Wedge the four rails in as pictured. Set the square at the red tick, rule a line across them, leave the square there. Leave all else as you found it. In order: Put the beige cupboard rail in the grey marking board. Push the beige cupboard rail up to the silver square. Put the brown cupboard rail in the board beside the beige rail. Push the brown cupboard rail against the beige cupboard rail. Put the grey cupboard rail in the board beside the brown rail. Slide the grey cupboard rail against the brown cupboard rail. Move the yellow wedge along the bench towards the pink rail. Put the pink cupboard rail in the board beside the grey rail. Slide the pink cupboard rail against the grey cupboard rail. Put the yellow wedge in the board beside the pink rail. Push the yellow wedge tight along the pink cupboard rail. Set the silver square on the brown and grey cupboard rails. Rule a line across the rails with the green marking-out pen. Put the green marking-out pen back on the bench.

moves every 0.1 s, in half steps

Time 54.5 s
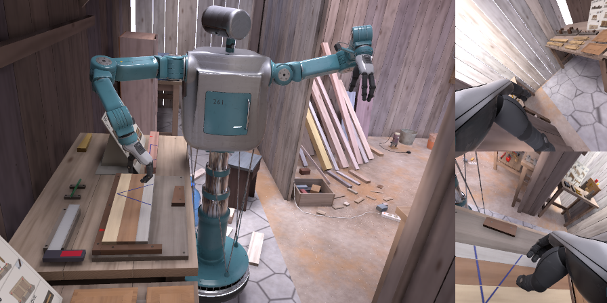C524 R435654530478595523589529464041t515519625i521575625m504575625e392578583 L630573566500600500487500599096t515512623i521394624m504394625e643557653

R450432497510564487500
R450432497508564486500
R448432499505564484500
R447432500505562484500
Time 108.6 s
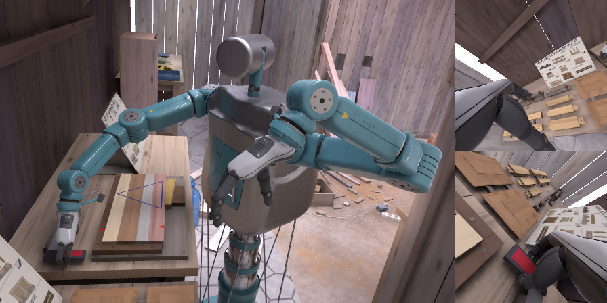C524 R399690460485598509513511401032t515522624i521569626m504570625e432612536 L517587382500600500584500554096t515512623i521394624m504394625e601571408

Rt504536486i499477491m501490496
Rt503534488i499477492
Rt504535487i499475491m501488496
R500492500
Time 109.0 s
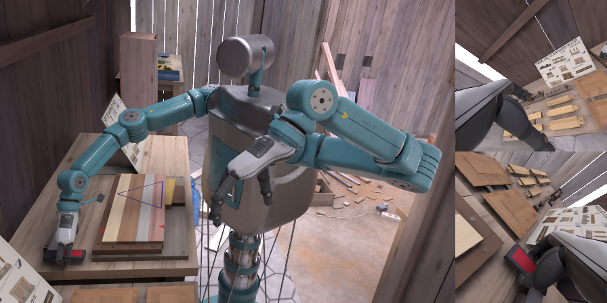C524 R399690460485599508513510401030t515524624i520568625m505569624e432612536 L517587382500600500584500554096t515512623i521394624m504394625e601571408

R500484500m500489497
R500468500
R501454502
R508442507501494502500e478450523
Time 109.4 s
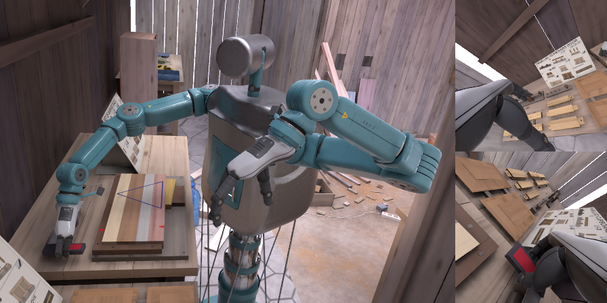C524 R399683460485599508514510401030t516523624i519568625m504568625e429607539 L517587382500600500584500554096t515512623i521394624m504394625e601571408

R519440515501486502500e477446533
R536450529502478499500e477456546
R551462541502468499500e479466554
R567478550502458499500e482476559
